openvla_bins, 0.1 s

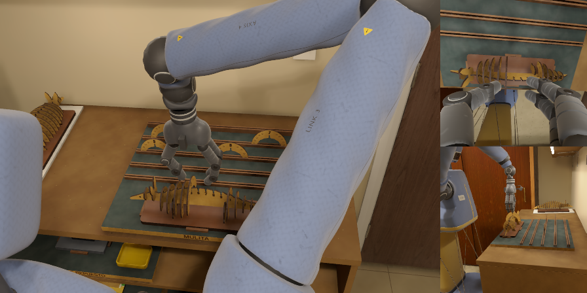R -63 70 1052, 10 77 63, 98 1 -18, 49, tips 0 -37 177, 15 34 178, -15 34 178. Base. Camera 905, -4 -76 -65

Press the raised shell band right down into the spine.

136 128 127 131 127 129 127 128 128 128 128 128 128 128 128 128 128 128 128
